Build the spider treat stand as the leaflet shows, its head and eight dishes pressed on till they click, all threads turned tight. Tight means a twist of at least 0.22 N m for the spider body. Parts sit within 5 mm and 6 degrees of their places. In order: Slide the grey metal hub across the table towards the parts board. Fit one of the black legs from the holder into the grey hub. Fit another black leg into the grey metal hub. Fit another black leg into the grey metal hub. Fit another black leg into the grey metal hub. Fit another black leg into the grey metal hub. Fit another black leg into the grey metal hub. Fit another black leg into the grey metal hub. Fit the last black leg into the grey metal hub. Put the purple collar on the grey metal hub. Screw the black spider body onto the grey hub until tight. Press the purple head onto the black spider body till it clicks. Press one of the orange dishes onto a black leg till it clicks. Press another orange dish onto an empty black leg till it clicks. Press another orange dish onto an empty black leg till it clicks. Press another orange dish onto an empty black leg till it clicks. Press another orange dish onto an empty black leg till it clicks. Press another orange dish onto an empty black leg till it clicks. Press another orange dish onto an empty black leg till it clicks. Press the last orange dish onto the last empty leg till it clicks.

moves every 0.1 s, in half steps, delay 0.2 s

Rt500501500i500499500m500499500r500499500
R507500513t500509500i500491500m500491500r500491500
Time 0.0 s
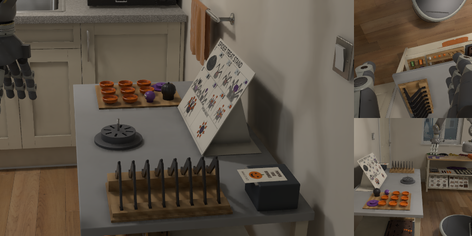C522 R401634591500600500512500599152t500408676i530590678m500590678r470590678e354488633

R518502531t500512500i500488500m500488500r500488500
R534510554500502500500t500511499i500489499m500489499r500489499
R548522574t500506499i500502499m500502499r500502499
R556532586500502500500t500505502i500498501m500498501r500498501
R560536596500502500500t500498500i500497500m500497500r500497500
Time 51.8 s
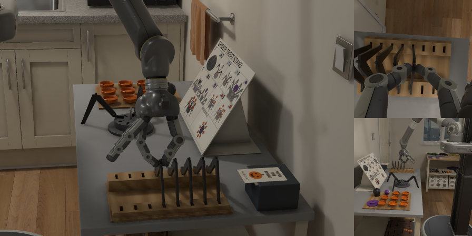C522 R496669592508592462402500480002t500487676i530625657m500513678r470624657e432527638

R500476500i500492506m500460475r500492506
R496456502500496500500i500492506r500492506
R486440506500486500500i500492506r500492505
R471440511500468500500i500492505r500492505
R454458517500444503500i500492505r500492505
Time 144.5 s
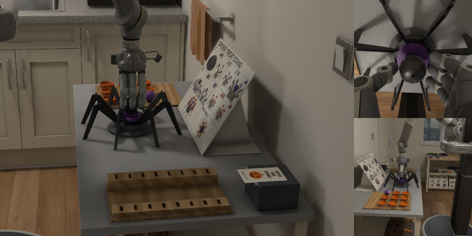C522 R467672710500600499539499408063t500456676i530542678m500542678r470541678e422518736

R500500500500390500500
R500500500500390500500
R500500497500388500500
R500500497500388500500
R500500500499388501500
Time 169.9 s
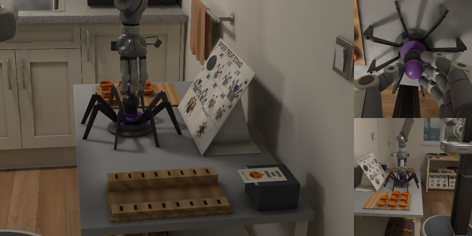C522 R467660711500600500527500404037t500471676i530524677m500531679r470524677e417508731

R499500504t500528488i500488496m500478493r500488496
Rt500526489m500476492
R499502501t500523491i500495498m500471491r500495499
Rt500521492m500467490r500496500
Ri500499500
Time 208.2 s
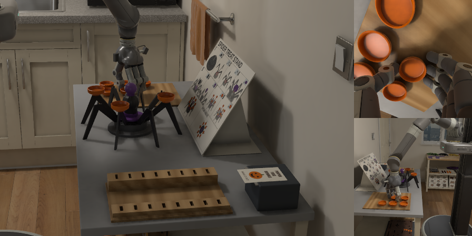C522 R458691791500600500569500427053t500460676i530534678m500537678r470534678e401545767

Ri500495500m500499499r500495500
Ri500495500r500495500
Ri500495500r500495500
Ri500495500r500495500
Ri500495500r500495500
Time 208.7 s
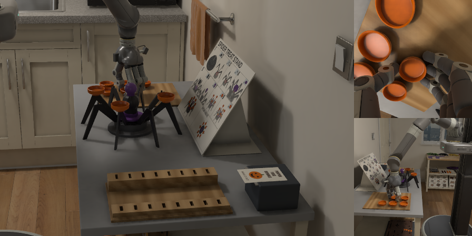C522 R458691791500600500569500427055t500459676i530527678m500537678r470527678e401545767

Ri500495500r500495500
Ri500495500r500495500
Ri500495500r500499500
R500496500i500495500
R499480499i500498500
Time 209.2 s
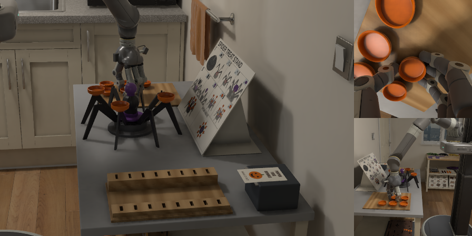C522 R458691791500600500569500427055t500459676i530520678m500537678r470521678e401545767

R500460497t500512497i500495498m500495499r500493498
R504438484501500499500t500523494i500490496m500489498r500487496
R508422463t500531490i500485494m500485497r500484494
R515418432500498500500i500485494m500485497
R521424406497496500500t500529490i500484493m500483496r500484494
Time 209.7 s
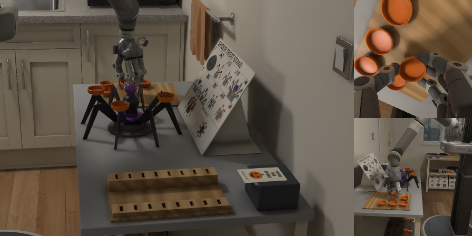C522 R459681789501600500569500428050t500462675i530518678m500536678r470519678e399538766

R523434392497496500500t500529491i500484494e510432455
R524442388497496500500i500485494e513438452
R526450383496496499500
R526458381496496499500
R524470385497496500500
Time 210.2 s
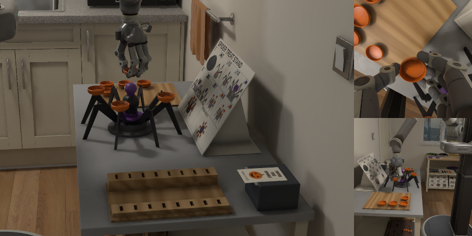C522 R465661759503600499572497430049t500463675i530516677m500536678r470519678e403514750

R523484395497496500500
R518508423
R510524455
R502520480499500499500
hold
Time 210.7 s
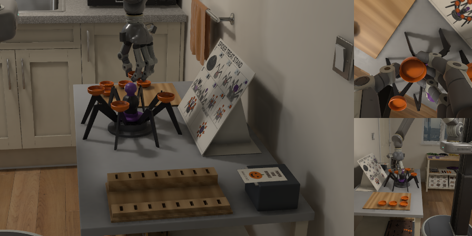C522 R470659735503600498573496432049t500463675i530516677m500536678r470519678e412509738

hold
R500500500
R503502503
R506508511499500501500
R510512521
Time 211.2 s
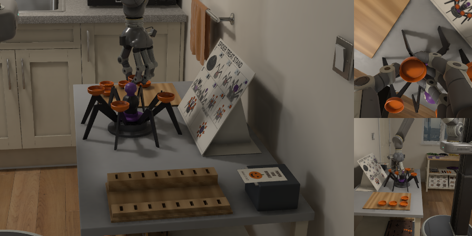C522 R471660734504600498573495432049t500463675i530516677m500536678r470519678e412509738

R513514527
R513510524
R507506513
R503504503
R500508500
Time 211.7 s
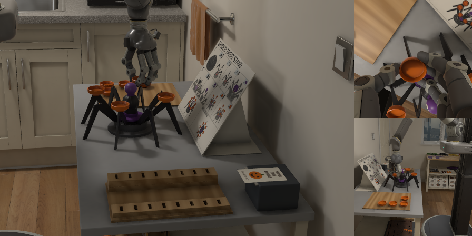C522 R473663740503600497573495432049t500463675i530516677m500536678r470519678e413514742

R500510500
R500510500
R500506500
Rt500528491i500487495m500482495
hold
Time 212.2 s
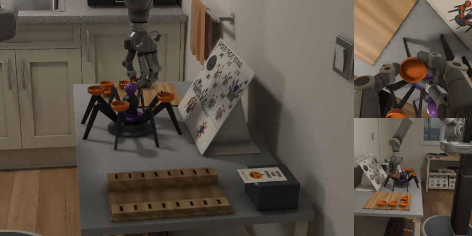C522 R474665740503600497573495432049t500463675i530516677m500536678r470519678e414515743

hold
R500508500
R500514500
R500516500
R499522499
R499524499t500529491i500486495m500484497
R499524499
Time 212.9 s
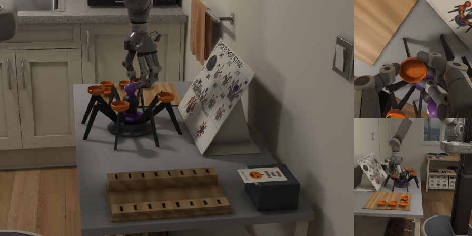C522 R474665740504600497573495432049t500463675i530516677m500535677r470519677e414516743

R499526499
hold
hold
R499514499
R499502499
R499498499
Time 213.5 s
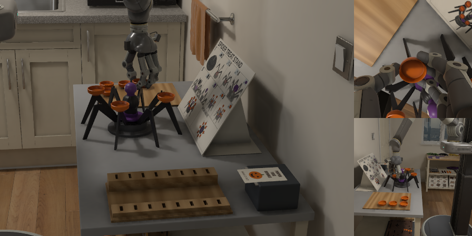C522 R474665740504600497574496432049t500463675i530516677m500535677r470519677e414516742

R499494499
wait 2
R500498500t500522494i500489496m500488497r500488496
R500500500t500508499i500496499m500496500r500496499
R500502500t500499500i500501500m500501500r500501500
R500504500t500498500i500502500m500502500r500502500
Rt500497500i500503500m500503500r500503500
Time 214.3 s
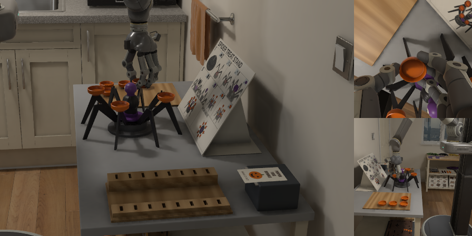C522 R474665740503600497573495432053t500461676i530517678m500537678r470520678e414515742

R499500499t500497500i500504500m500504500r500504500
R499482499t500487500i500516500m500511500r500517500
R497460503t500484500i500530500m500515500r500530500
R485446522t500489500i500530500m500510500r500525500
R468448545t500497500i500518500m500502500r500514500
R452470568500498503500t500502500i500506500r500503500
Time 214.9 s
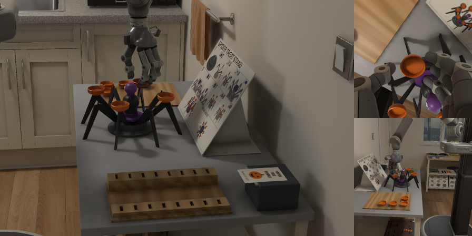C522 R473659741504600497573495432078t500449676i530539678m500550678r470542678e412512742

R441496585t500502500
R437516589i500499500
R437526589501500501500
R438534588503498503500
R440542583503498503500
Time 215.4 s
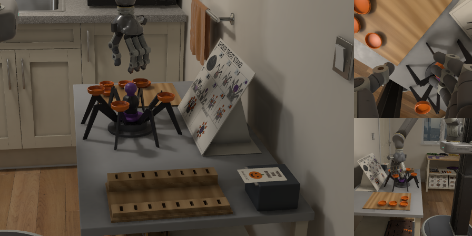C522 R459656761502600497574496433078t500448676i530550678m500549678r470549678e398509749

R444552579e471542544
R448562575503500503500e477550544
R457570559
R470574543
R482566524
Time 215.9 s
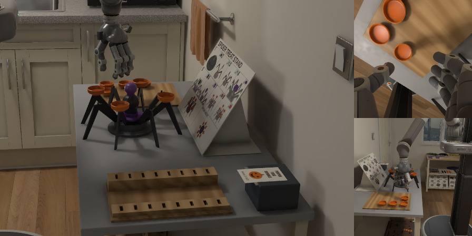C522 R443670783500600499575499433078t500448676i530549678m500549678r470549678e390519761

R492552511
R499528501
hold
hold
hold
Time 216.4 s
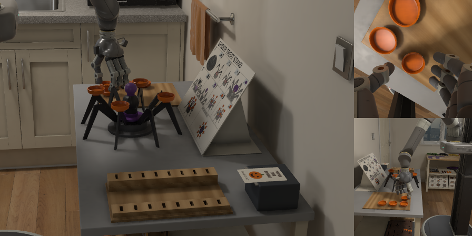C522 R440683788500600499575500433078t500448676i530549678m500549678r470549678e391531767

R500510500t500504500i500496500m500496500r500496500
R500520500503498500500t500505500i500495500m500495500r500495500
R500526500t500505500i500495500m500495500r500495500
R500528500t500505500i500495500m500495500r500495500
R500526500t500505500i500495500m500495500r500495500
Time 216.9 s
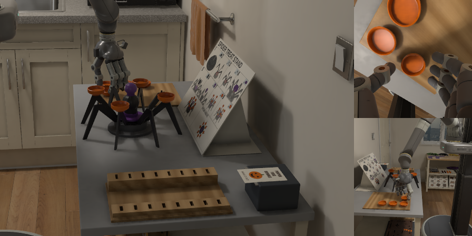C522 R440686788500600501575500434071t500451676i530546678m500546678r470546678e392532767

R500518500t500505500i500495500m500495500r500495500
R500508500t500505500i500495500m500495500r500495500
Rt500505500i500495500m500495500r500495500
Rt500505500i500495500m500494500r500495500
R500500500t500505500i500495500m500494500r500495500
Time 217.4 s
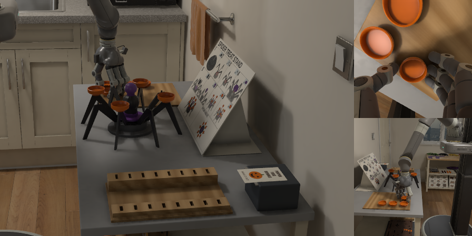C522 R440691788500600501575500434058t500458676i530539678m500539678r470539678e395536768

Rt500499500i500495500m500499500r500494500
Rt500499500i500495500r500494500
Ri500495500r500494500
Ri500495500r500494500
Ri500495500r500494500
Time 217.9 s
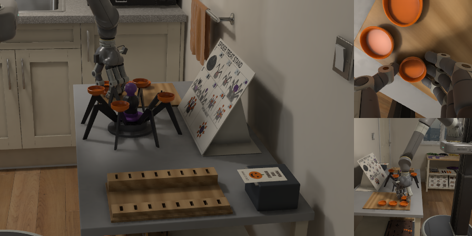C522 R440691788500600501575500434055t500459676i530531678m500537679r470530678e394536768

Ri500495500r500494500
Ri500495500r500494500
Ri500495500r500494500
Ri500495500r500494500
Ri500495500r500499500
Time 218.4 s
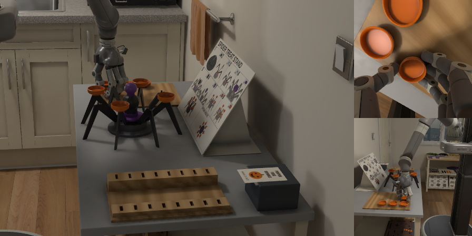C522 R440691788500600501575500434055t500459676i530524678m500537679r470522679e395536768

Ri500495500
R500498500i500495500
R500480500i500495500
R500460497i500494500
R504436487i500494499
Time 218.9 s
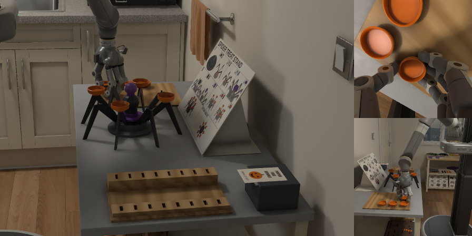C522 R440691788500600501575500434055t500458676i530518679m500537679r470521679e394536768

R511418471t500505499i500496498m500496499r500496498
R523410447t500518496i500492496m500490498r500490497
R531414422497502500500t500529492i500487494m500485496r500485495
R537424403t500531490i500485494m500485496r500485495
R540434397497500500500i500484494m500484496r500484495
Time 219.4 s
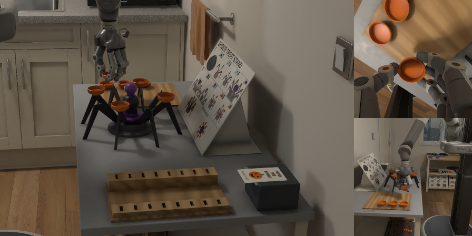C522 R443671779501600501575500434051t500460676i530515678m500535678r470519678e392521761

R543442392t500530491m500483496
R543446389r500484494
R544452387
R544456387499502499500
R546462386
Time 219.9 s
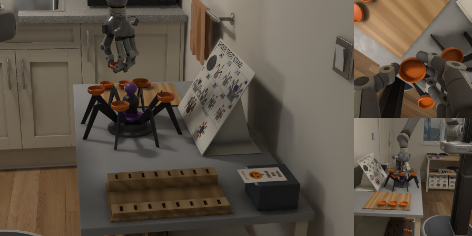C522 R455652747501600500575499434050t500461675i530515678m500535678r470519678e399501740

R544466384497500500500t500527492i500485494m500484496r500486494e523480453
R546470383497500500500t500522495i500488496m500487497r500488496e524486454
R546474383t500525493i500486495m500485496r500487495e530488448
R547482382499502499500t500528492i500485494m500484496r500485495e537494447
R547492382t500530491i500484494m500483496e543502447
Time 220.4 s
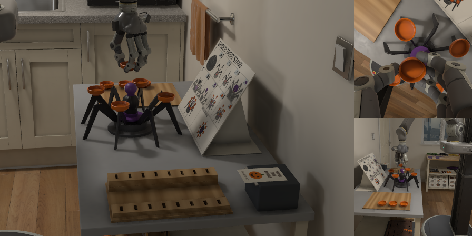C522 R467644719502600499574498433050t500461675i530515678m500535678r470519678e405496728

R546508383496500499500e551514447
R543526386r500484494e558526448
R536550407e565540455
R528570430e564548462
R515570461e553546473
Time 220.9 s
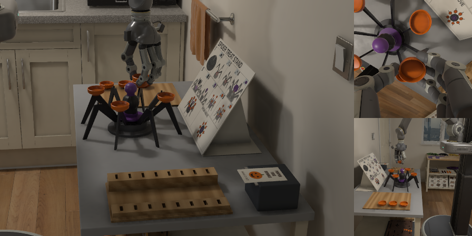C522 R479646687503600498574496433050t500461675i530515678m500535678r470519678e418498713

R505556486
R501530499
R499510501
R499500501500502497500t500527492i500486494m500484496r500486495
R500500500t500522495i500489496m500487497r500489496
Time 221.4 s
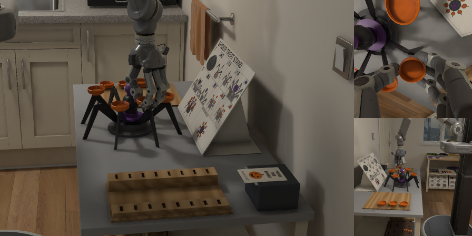C522 R482660680503600497574496433050t500461675i530515678m500535678r470519678e431509706

Rt500521495m500488497
R500500503
R505504513
R512510522501500499500
R515512528503498500500
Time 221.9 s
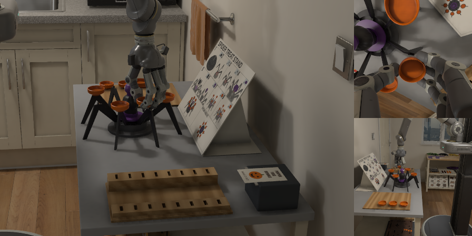C522 R482661681504600497573496432051t500461676i530515678m500535678r470519678e431509707

R512510525
R507506515501500499500
R502506504
R499508499
R499510499
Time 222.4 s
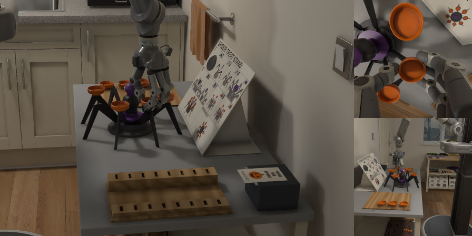C522 R485663686504600499574496433051t500461676i530515678m500535678r470519678e432511709

R500508500
R500506500
R500504500
Rt500524493i500488495m500486496r500488495
Rt500527492i500486495m500485496r500486495
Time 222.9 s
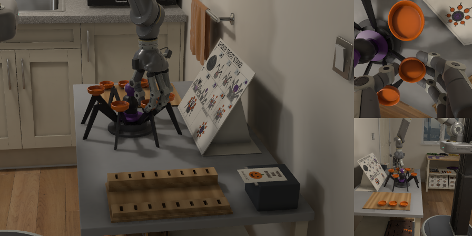C522 R485665686504600499574496433050t500461675i530515678m500534678r470519678e433512708

Rt500530491i500485494m500483496r500485495
hold
R500508500
R500512500r500485494
R500516500
R500520500
R500524500
R500524500
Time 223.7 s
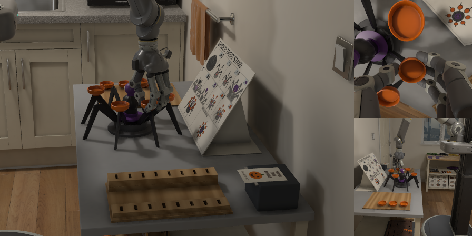C522 R485665686505600499574496433050t500461675i530514678m500534678r470518678e434513708

hold
hold
R500512500
R500502500
R500498500
R500494500
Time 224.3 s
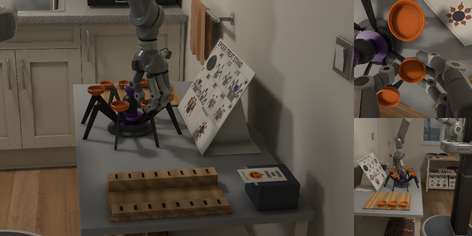C522 R485665686504600499574496433050t500461675i530514678m500534678r470519678e434513707

hold
Ri500484493r500484494
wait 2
R501498499t500515496i500492497m500492498r500492497
R501500499t500501500i500500501m500500501r500499500
R500502500t500499500i500502500m500502500r500502500
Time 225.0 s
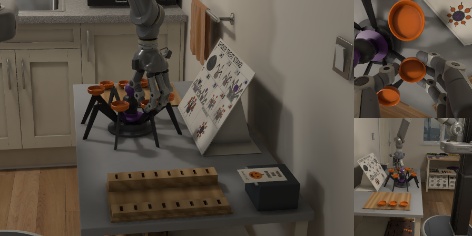C522 R485665686504600499574496433050t500461675i530515678m500535678r470519678e433512708

R500504500t500498500i500503500m500503500r500503500
Rt500497500i500504500m500504500r500504500
R500500500t500493500i500513500m500507500r500512500
R500478500t500482500i500525499m500515500r500524500
R499452501t500486500i500530499m500512499r500526499
R495428514500502500500t500493500i500522499m500506499r500517499
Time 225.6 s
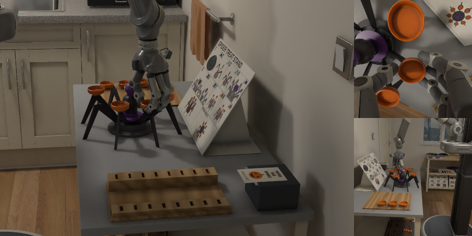C522 R485665686504600499574496433060t500456675i530521679m500539679r470525678e433513708

R492416531501506501500t500501500i500511500r500507500
R484426563500512503500t500504500i500503500m500499500
R478446592500518503500t500504500
R473470612500522503500
R472490619500522503500
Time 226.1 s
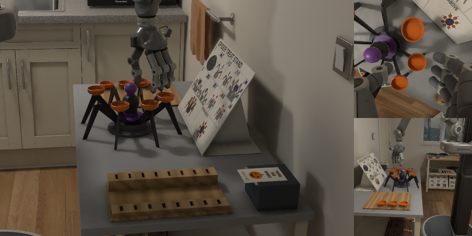C522 R482646695504600499569497428080t500447676i530549678m500550678r470549678e418500717

R473508618500522503500
R473516618499522501500e461524579
R471522617500522500500e462530577
R470526615501522501500
R473530612501522501500
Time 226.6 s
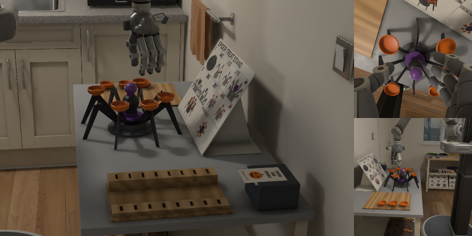C522 R476645724503600498554497416078t500448676i530549678m500549678r470549678e408502733

R473534612501522501500
R473536612501520501500
R473536612503520500500
R474538611503520500500
R473542610503522500500
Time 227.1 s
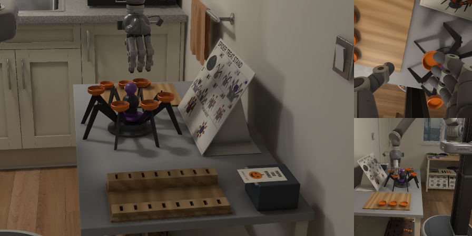C522 R467654759501600498533498406078t500448676i530549678m500549678r470549678e397515755

R473546610501522499500
R473546610503520500500
R474548608503520500500
R477552602503520500500
R477554594503518500500
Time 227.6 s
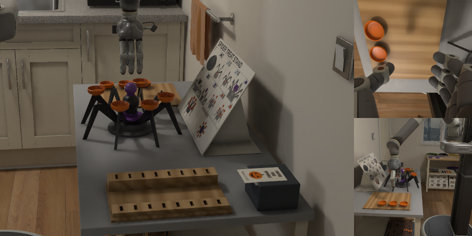C522 R460666789500600499513499401078t500448676i530549678m500549678r470549678e389533769

R479554583503514500500
R487550560503510500500
R494542536501508499500
R499524516
hold
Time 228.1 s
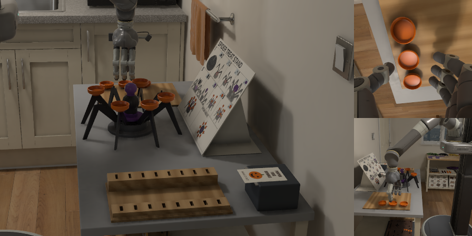C522 R454681811500600499498499400078t500448676i530549678m500549678r470549678e386552775

hold
hold
R501500499
hold
R501506499t500505500i500495500m500495500r500495500
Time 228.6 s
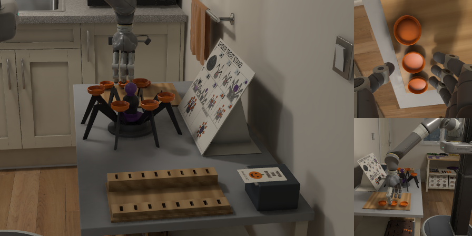C522 R454683812500600500497500400078t500448676i530549678m500549678r470549678e386552775

R503514497501500501500
R503524497t500505500i500495500m500495500r500495500e504520501
R501532499t500505500i500495500m500495500r500495500
R499530501t500505500i500495500m500495500r500495500
R500520500t500505500i500495500m500495500r500495500
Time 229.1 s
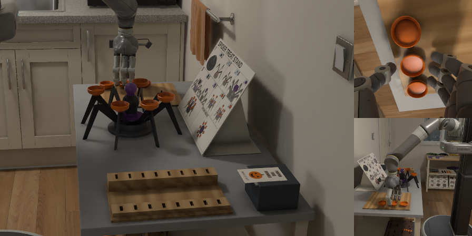C522 R454687812500600500497500400068t500453676i530544678m500544678r470544678e387555775

R500512500t500505500i500495500m500495500r500495500
Rt500505500i500495500m500495500r500495500
Rt500505500i500495500m500495500r500495500
Rt500505500i500495500m500495500r500495500
Rt500501500i500495500m500499500r500494500
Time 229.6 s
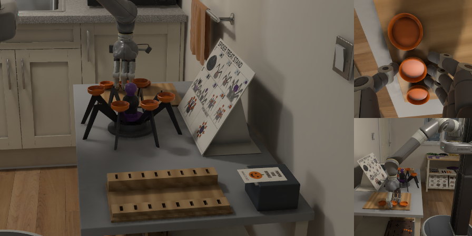C522 R454691812500600500497500400054t500460676i530536678m500537678r470536678e388559776

Rt500499500i500495500r500494500
Ri500495500r500494500
Ri500495500r500494500
Ri500495500r500494500
Ri500495500r500494500
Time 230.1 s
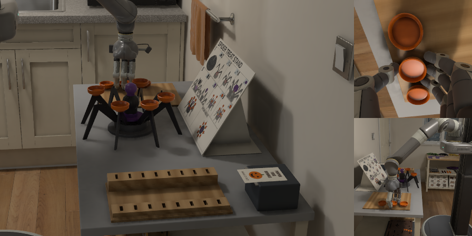C522 R454691812500600500497500400053t500460676i530530678m500537678r470528678e388559776

Ri500495500r500494500
Ri500495500r500494500
Ri500495500r500499500
Ri500495500
Ri500495500
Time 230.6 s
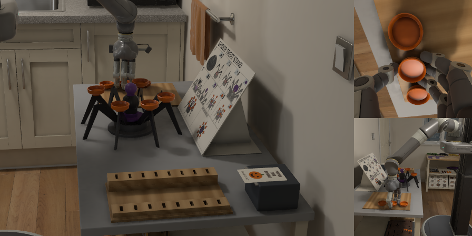C522 R454691812500600500497500400054t500459676i530522678m500536678r470521679e388559776

Ri500495500
R500488500t500505499i500498499m500497499r500496498
R500470500t500517496i500494497m500491498r500490497
R498450487500502500500t500528492i500489495m500486497r500485495
R494434463500506500500t500530491i500487495m500485497r500484495
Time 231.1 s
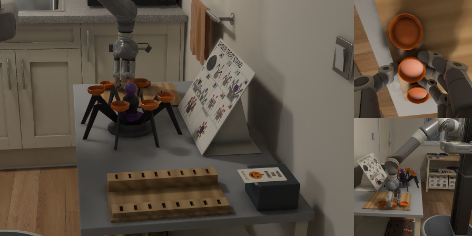C522 R454689812500600500497500400052t500460676i530518678m500535678r470521678e388558776

R491428434500512500500t500529490i500487495m500483496r500483494
R488432405497516500500t500528491m500482496r500482494
R483442387496520502500i500489497
R479450380497522503500
R480454376497522503500
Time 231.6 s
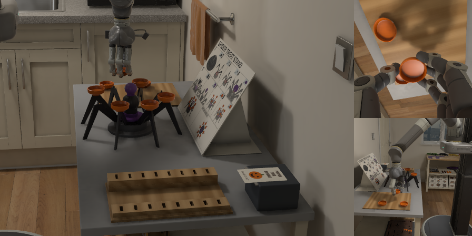C522 R451671792500600500485500401048t500463675i530515676m500535678r470520678e382534771

R482456375496522502500e494438469
R482460375496522502500e496444469
R482464375496522502500e503446465
R483466373496522502500e512450462
R482468372497522503500e516454460
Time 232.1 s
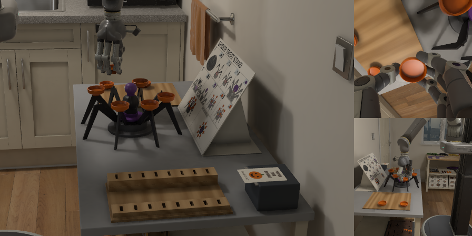C522 R447660762500600499467499406048t500463675i530515677m500535678r470520678e382518763

R482472372497524503500
R482476372496524502500
R482482372496522502500
R482488369499522501500
R482502375499522501500t500523493i500492497m500484496r500485494
